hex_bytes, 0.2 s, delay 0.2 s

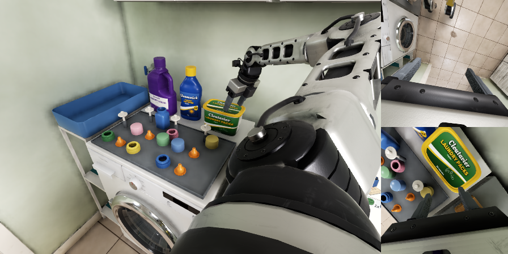R 170 341 651, -18 95 27, 84 0 55, 65. L -365 63 -60, 0 100 0, -45 0 -89, 110. Base. Head -63 34. Camera 514, 0 56 83, 100 0 0

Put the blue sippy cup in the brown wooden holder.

96362882376B80598B689800800800800800800000800800800800800
